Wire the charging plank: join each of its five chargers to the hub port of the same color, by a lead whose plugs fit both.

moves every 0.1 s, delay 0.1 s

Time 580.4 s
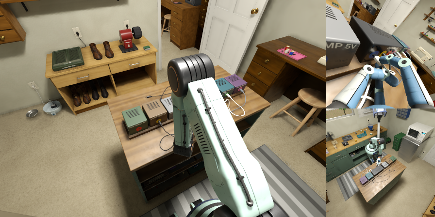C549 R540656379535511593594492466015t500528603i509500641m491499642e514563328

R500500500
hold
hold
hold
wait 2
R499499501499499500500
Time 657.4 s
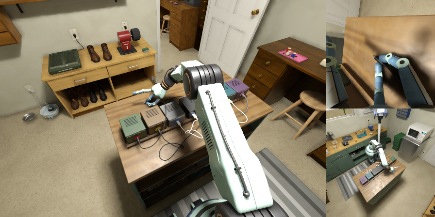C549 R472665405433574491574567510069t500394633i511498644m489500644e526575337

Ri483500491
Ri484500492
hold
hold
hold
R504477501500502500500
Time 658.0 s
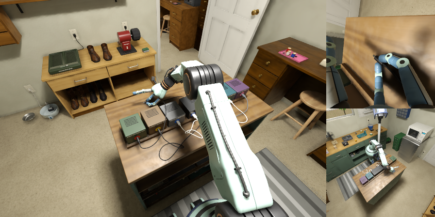C549 R472665405433574491574567510069t500394633i511497644m489500644e526575337

R509455502499505500500
R517448503500507500500
R523453504500509500500
R527453505499511500500
R529456505499513500500
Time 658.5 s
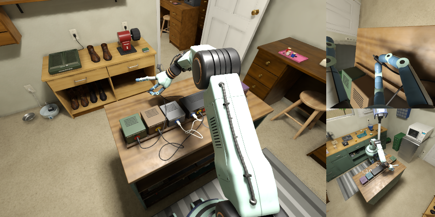C549 R479644407433574498574567502069t500394633i511497644m489500644e530560331

R531457501499514500500
R534460495499514499500
R539468487499515499500
R541477478499516500500
R542484473499517500500
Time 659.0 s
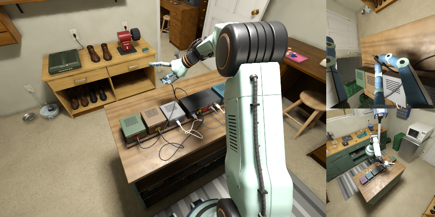C549 R500621404435574517571567479069t500394633i511497644m489500644e538540317

R543488469499517499500
R542491467499517499500
R541493467499517499500
R540497466499517499500
R539502465499517499500
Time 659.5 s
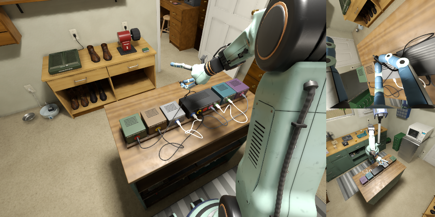C549 R523616387444574537560567456069t500394633i511497644m489500644e544523296

R537508464499517499500
R536512462499517500500
R535514461499516500500
R534515463498515499500
R535516463498514499500
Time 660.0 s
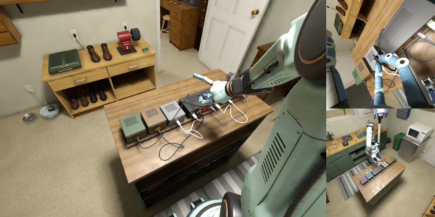C549 R544621367459574552542567439069t500394633i511497644m489500644e545515279

R534518465499513499500
R531526476499512499500
R527535491499511499500
R516541511499509500500
R505543526499507500500
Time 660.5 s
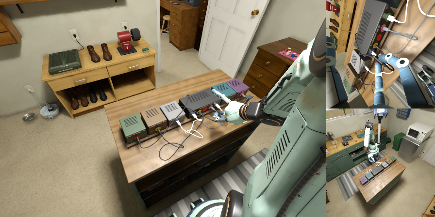C549 R562636356472575560527566430069t500394633i511497644m489500644e549515279

R497545532500504499500
R494541529
R496525518
R498508506
hold
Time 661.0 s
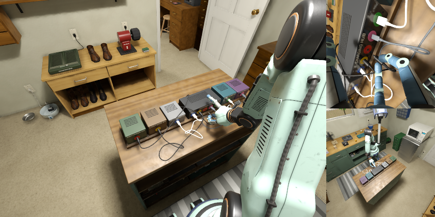C549 R561654368475576561523565428069t500394633i511497644m489500644e556528302

R499499500500500500500
hold
hold
hold
R499500503499499499500
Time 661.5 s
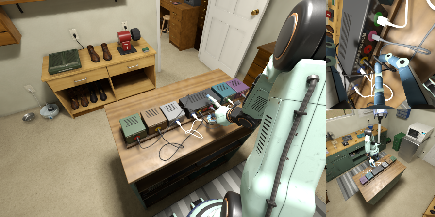C549 R560654369475576561523565428069t500394633i511497644m489500644e556528302

R499501505498498499500
R499501506498498499500
R499501506498498499500
R498500506498498499500
R498500505498498499500
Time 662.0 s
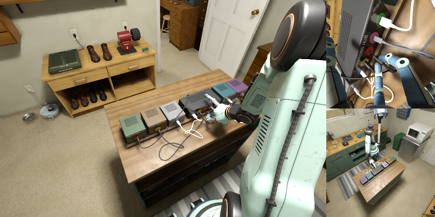C549 R560655371475578557527563427069t500394633i511497644m489500644e556528303

R498501505498498499500
R498501505498498499500
R499501505498498499500
R499500505
R498500503499499500500
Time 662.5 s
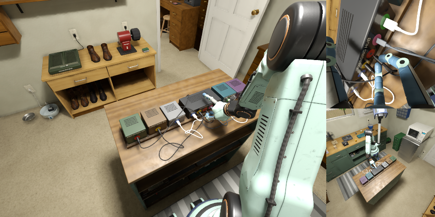C549 R559655374474581553531559426069t500394633i511497644m489500644e555529304

R499500502
R499500502
hold
R499499501
R500499502
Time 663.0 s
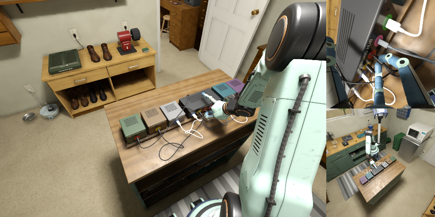C549 R558655375474581553531559425069t500394633i511497644m489500644e555529305

R500500502
R499501501
R499500501
R499500502
R499500502
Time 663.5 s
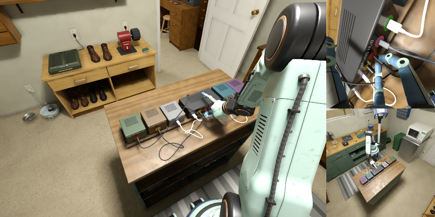C549 R558655376474581553531559425069t500394633i511497644m489500644e554529305

R500500499
hold
hold
hold
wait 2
R501500499501500500500
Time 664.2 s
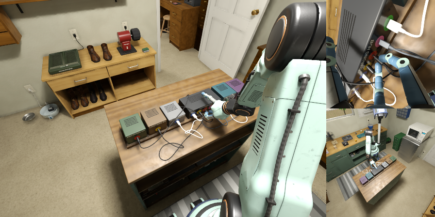C549 R558655375474581553531559425069t500394633i511497644m490500644e554529305

R501500498
hold
R500499500501500501500
hold
R500500501
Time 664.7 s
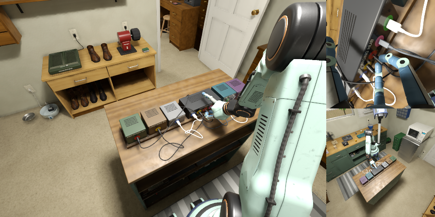C549 R558655375473580554531560426069t500394633i511497644m490500644e555529305

R499500502
hold
hold
R500499501
R499500501
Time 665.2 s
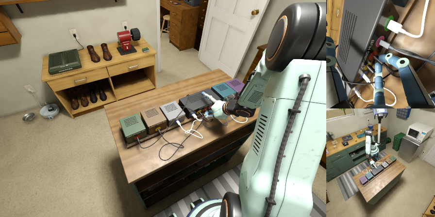C549 R558655376473580554531560426069t500394633i511498644m490500644e555529305

hold
R499502501
hold
R500501501
R501500501
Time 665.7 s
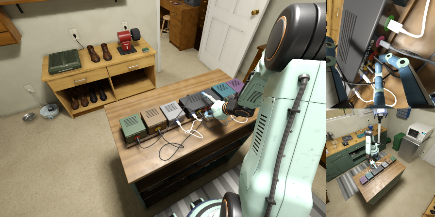C549 R558655376473580554531560426069t500394633i511498644m490500644e555530305

R501498502
R500496502
hold
R498499501
R498503501
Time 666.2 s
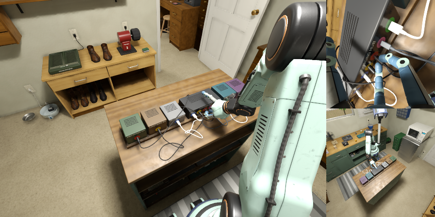C549 R558654376473580554531560426069t500394633i511498644m490501644e555529305

R498505501
R498504502
R498501502
R498498502
R499496503
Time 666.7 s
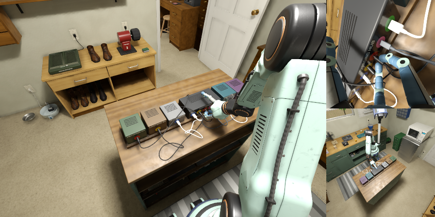C549 R557655376473580554531560426069t500394633i511498644m490501644e554530306

R499498503
R499501502
R499502502
hold
hold
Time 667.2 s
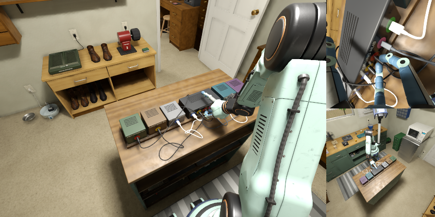C549 R557655377473580554531560426069t500394633i511498644m490501644e554530305

R498500502
R497499503
R497501503
R497503503
hold
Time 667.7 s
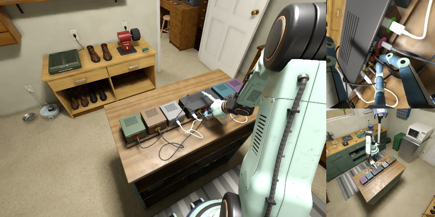C549 R557655377473580554531560426069t500394633i512499644m491502644e554530306

R497501503
R497500503
R497498504
hold
hold
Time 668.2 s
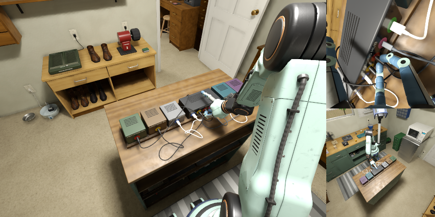C549 R557654377473580554531560426069t500393632i512499644m491503644e554530306

R497502504
R497504504
hold
R497501504
R497500504
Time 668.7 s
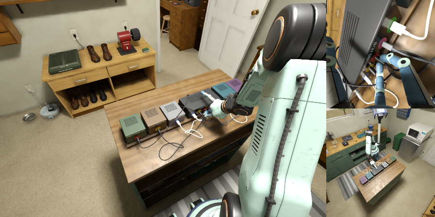C549 R557655378473580554531560426069t500393632i512500644m491503644e554530306

R496499504
hold
R497501504
R499502502
R499501500
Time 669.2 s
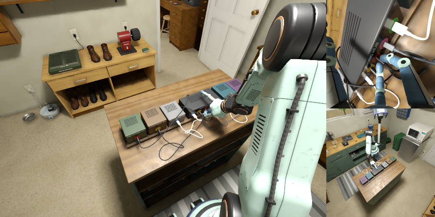C549 R556654378473580554531560426069t500393632i512500644m491503644e554530306

R499501500
hold
hold
R500501499
R501501497
hold
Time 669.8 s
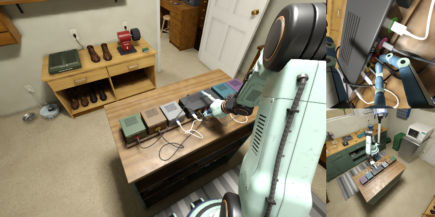C549 R557655377473580554531560426069t500393632i512498644m490501644e554530305

R500500498
hold
hold
Ri502503499m499502498
Ri509505499m491505499
hold
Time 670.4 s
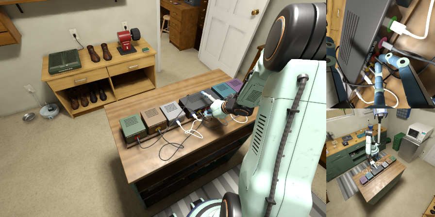C549 R557655377473580554531560426070t500394633i512497644m490500644e554530305

Ri508506499m491505499
Ri503505502m494506502
Ri499503502m494508504
Rm496508505
Rm499506504
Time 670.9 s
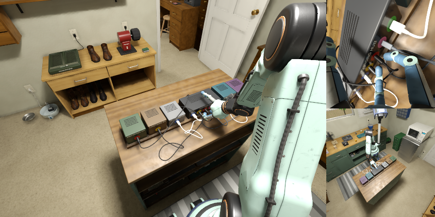C549 R557655377473580554531560426083t500393632i520505644m481507643e554530305

Ri498499500m501502503
Rm503497502
Rm504492499
Rm505488495
R500499500m502488494
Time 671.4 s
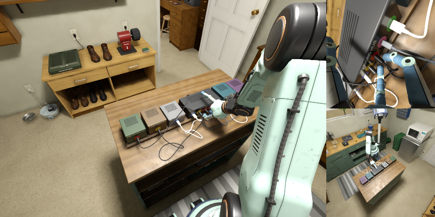C549 R557655376473580554531560426080t500393632i518504644m482509648e554530305

R503492495i500501501m500498497
R505485490i499503502m499506502
R506482488i498503502m499509504
R506482488i498503501m499507503
R505481489
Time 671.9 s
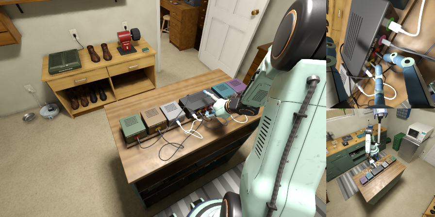C549 R559649373473580554531560426078t500393632i517507646m484505645e554526300

R505479490i499501500
R504478491
R504480492m500501500
R503488496
R501496499
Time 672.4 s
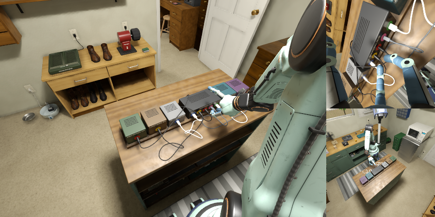C549 R561638367473580554531560426079t500393632i515508646m483509646e551519289

hold
hold
R500481500t500525513i530518500m471517500
R500461500t500540514i541524500m460523500
R500455500t500525511i546527500m455526500
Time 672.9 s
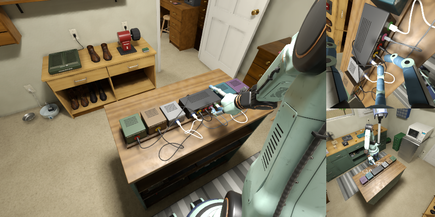C549 R562634367473580554531560426083t500398636i520511647m479512647e550518285

R500455500t500502503i534520499m466519499
R500456501t500494501i520512498m480512498
R500458501t500495500
R500475500
hold
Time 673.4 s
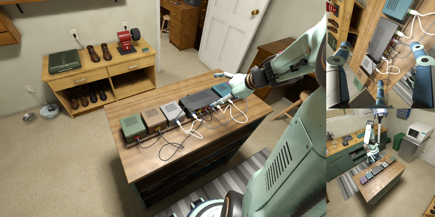C549 R562609367474580554531560426142t500419647i570540647m430540647e543513270

hold
hold
hold
hold
hold
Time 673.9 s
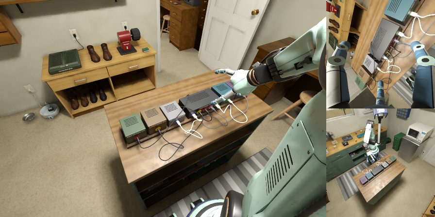C549 R562607367473580554531560426142t500418647i570541647m429541646e542512269

hold
hold
hold
hold
hold
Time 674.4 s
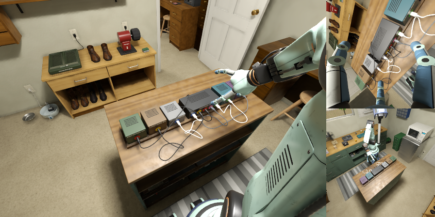C549 R562607367473580554531560426142t500418647i570541647m429541646e542513269

done
